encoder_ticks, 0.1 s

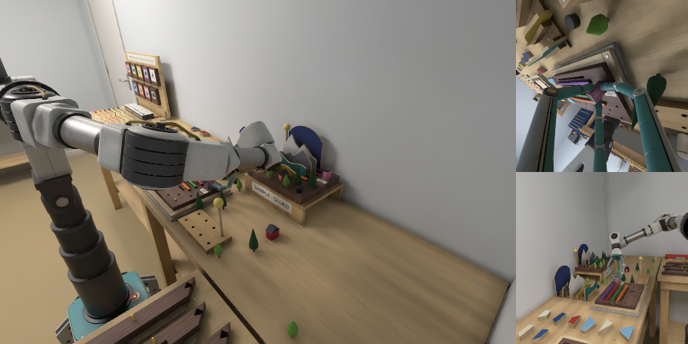R joints 87 74 -107 91 -47 75 -33, 425 -263 63, -22 65 -73, -83 -51 -20, 26, tips 0 -24 201, 12 -5 199, -21 3 204. Torso joints 377. Base. Camera 31 -996 554, 56 67 -48, 76 -65 -2
3038,2894,829,3088,1510,2905,1674,26,0,-24,201,12,-5,199,-21,3,204,377,0,0,2048

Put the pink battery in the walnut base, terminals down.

2987,2899,833,3049,1594,2910,1571,12,0,-17,199,12,-9,198,-10,-6,200,377,0,0,2048
